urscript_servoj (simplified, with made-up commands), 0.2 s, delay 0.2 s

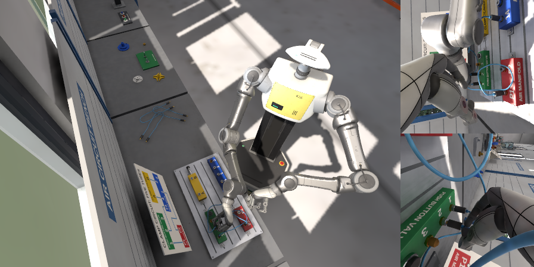R joints 43 7 -34 63 -11 -40 -22, 854 -68 103, 72 -44 -55, 52 85 0, 0, tips 18 41 122, 19 60 124, 7 47 80, -11 43 71. L joints 59 50 -76 112 18 -44 8, 698 81 186, 69 15 -71, -22 98 -1, 14, tips 16 -29 122, 18 -73 124, 6 -47 80, -11 -43 71. Torso joints 793. Base. Camera 1115 -16 1406, -48 -26 -84, -48 87 0
right: servoj([0.7442, 0.1147, -0.5934, 1.1027, -0.1966, -0.6942, -0.3870])
right: rq_move(255)
right: set_thumb([0.018, 0.041, 0.122])
right: set_index([0.019, 0.060, 0.124])
right: set_middle([0.007, 0.047, 0.080])
right: set_ring([-0.011, 0.043, 0.071])
left: servoj([1.0283, 0.8702, -1.3212, 1.9594, 0.3167, -0.7676, 0.1428])
left: rq_move(220)
left: set_thumb([0.016, -0.029, 0.122])
left: set_index([0.018, -0.073, 0.124])
left: set_middle([0.006, -0.047, 0.080])
left: set_ring([-0.011, -0.043, 0.071])
set_torso([0.793])
set_base([0.000, 0.000, 0.0000])

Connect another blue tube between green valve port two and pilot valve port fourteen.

right: servoj([0.7512, 0.1215, -0.6191, 1.0779, -0.2018, -0.6780, -0.3510])
right: set_thumb([0.019, 0.049, 0.120])
right: set_index([0.020, 0.052, 0.121])
right: set_middle([0.007, 0.047, 0.079])
left: servoj([1.0308, 0.8705, -1.3216, 1.9577, 0.3208, -0.7662, 0.1416])
left: set_index([0.017, -0.072, 0.123])
set_torso([0.792])
set_base([0.000, 0.000, 0.0003])
